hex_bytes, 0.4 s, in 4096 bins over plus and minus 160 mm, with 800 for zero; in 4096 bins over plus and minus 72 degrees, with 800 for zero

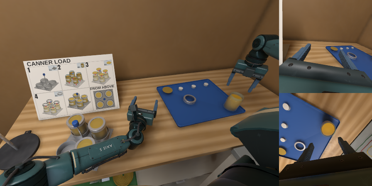R 490 384 503, 1 100 -1, 80 -2 -61, 80. L 30 434 451, 25 0 97, 97 0 -25, 94. Base. Head -27 40. Camera 546, 0 65 76, 100 0 0

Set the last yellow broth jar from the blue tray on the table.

8D990F90B7FA8007B444E800800800800800800255800800800800800
